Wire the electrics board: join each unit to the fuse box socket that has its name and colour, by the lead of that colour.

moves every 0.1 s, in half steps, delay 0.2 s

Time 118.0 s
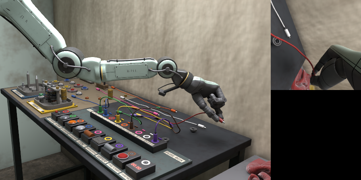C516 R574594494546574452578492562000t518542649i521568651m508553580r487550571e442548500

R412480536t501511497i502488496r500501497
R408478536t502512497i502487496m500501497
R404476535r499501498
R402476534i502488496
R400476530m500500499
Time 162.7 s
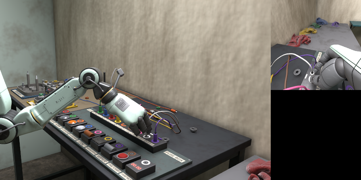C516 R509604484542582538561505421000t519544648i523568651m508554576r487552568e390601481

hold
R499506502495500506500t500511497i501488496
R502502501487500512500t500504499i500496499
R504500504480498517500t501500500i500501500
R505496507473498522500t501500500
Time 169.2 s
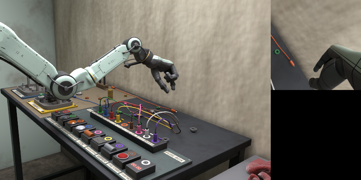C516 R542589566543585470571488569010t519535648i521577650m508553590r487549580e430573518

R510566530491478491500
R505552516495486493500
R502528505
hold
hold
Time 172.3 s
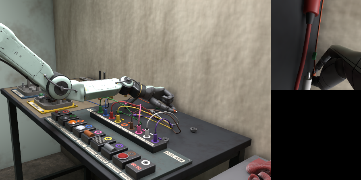C516 R547618580576550459552491585002t517540649i521571650m508553590r487549580e423576523

R498500499t502510497i501490497m500500496r500500497
R500496500m500500496r500500497
R500490500t502508498i501491497m500500496r500500497
R500482500t502505499i501495499m500500496r500501497
R500474500t502504499i501496499
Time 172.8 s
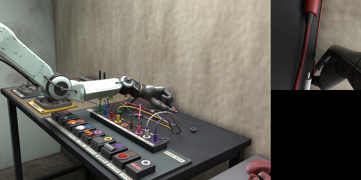C516 R547618580576550459552491585000t518542648i522569650m508552583r487549574e423576523

R500470500t501505499m500501498r500501499
R501480498m500501500
Rm500500501
R500500500
hold
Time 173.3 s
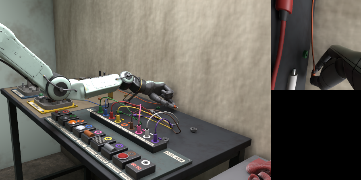C516 R547612580576550459552491585001t518541649i522569650m508553579r487550571e422576523

R500496500
R504476491504500509500
R508456484511500519500
R510444480513500522500t501506498r500500501
R511444479515500523500t501507498i500495498
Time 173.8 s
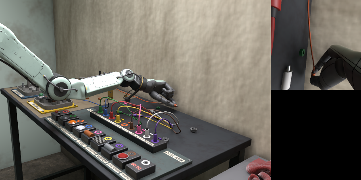C516 R548609578574555460552491585001t518541649i522569650m508553580r487550571e423576522

R512442481514500525500t501508498i501494498m500501499r500501499
R512438481515502523500t501508498i501493498m500501497r500501498
R504424488520512514500t501510497i501492498r500501497
R495408497524522505500i501491497m500500497
R491400500526526502500t502510497
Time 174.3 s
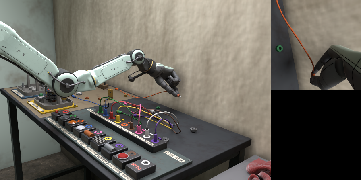C516 R550593574560574469555490583001t518542649i522569650m508554578r487551570e430572520

R490398497526528502500r500501499
R490402488524528501500
R489402481524528501500
R485406472524528501500
R479410462524528501500
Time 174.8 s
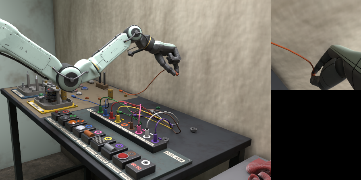C516 R547566572551582475574473562000t518542648i522568650m508554576r487552568e434567523

R467434450526528502500
R456464440526530502500
R445498436523528503500
R437516435523528503500
R433520433524528501500
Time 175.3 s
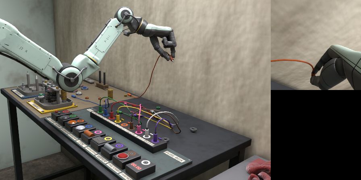C516 R538549560545588484587462532000t518542648i522568650m508554576r487552568e434566522

R432512430524528501500
R431506427525530504500
R430502426525530504500
R430502429523528503500
R432506430523528503500
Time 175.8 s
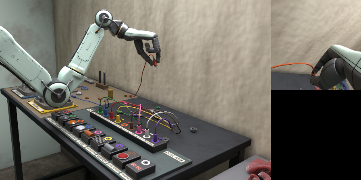C516 R519552541541591496591459498000t518542648i522568650m508554576r487552568e424580514

R434520431523528503500
R435536434522528505500
R443554440525528504500
R453568447525528504500
R462580456523528503500
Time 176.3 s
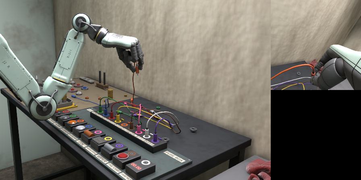C516 R500557524541591508587464465000t518542648i522568650m508554576r487552568e413590506

R469588464523528503500
R473592469525528504500t502508498i501495499
R478594473526528502500t501505499i500498500m500500501r500499501
R484594478524528501500m500500502r500499502
R490592484521526502500m500500503r500498503
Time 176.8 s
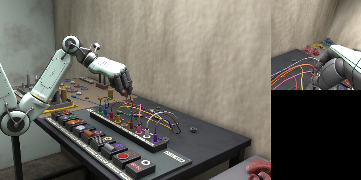C516 R491580513542589519574478436000t518542648i522569650m508554576r487552568e392600493

R497580492517520502500i501496499m500499503
R503564499511512501500
R502536501506506501500t502505498i501494498m500500501
Rt501504499i500495499
hold
